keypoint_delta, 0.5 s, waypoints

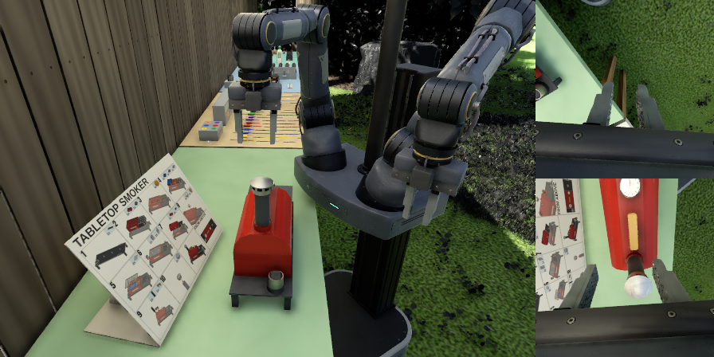R -29 290 721, 0 100 0, 100 0 -7, 63. L 286 378 536, 0 100 0, 77 0 -64, 26. Base. Camera 675, 0 48 88, 100 1 0

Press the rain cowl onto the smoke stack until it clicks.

R489514574499500500499500500 L500500500500500500500500500 B500500500
